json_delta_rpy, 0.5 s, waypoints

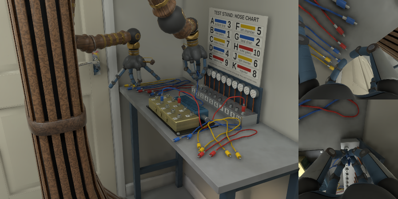R 663 193 952, 17 -1 -98, 69 -71 13, 8, tips 0 -14 179, 14 0 179, 1 13 179, -14 3 179. L 370 379 890, 0 0 -100, 1 -100 0, 19, tips 0 19 163, 146 0 157, 0 -19 163, -146 0 157. Camera -202 -1204 1485, 35 86 -38, 92 -39 -3

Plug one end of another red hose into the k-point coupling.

{"right": {"position": {"x": 1.3, "y": -1.8, "z": -16.0}, "rotation": {"roll": -0.2, "pitch": 0.7, "yaw": 0.0}, "grip": 0.00, "thumb": {"thumb_x": 0.0, "thumb_y": 22.3, "thumb_z": -14.1}, "index": {"index_x": -32.2, "index_y": 0.1, "index_z": -22.2}, "middle": {"middle_x": -1.0, "middle_y": -32.2, "middle_z": -23.1}, "ring": {"ring_x": 30.2, "ring_y": -2.9, "ring_z": -22.1}}, "left": {"position": {"x": 11.9, "y": -0.5, "z": -44.8}, "rotation": {"roll": -0.1, "pitch": 0.1, "yaw": 1.4}, "thumb": {"thumb_x": 0.0, "thumb_y": 0.2, "thumb_z": 0.2}, "index": {"index_x": -0.1, "index_y": 0.0, "index_z": 0.1}, "middle": {"middle_x": 0.0, "middle_y": -0.8, "middle_z": 0.4}, "ring": {"ring_x": 0.3, "ring_y": 0.0, "ring_z": 0.4}}}
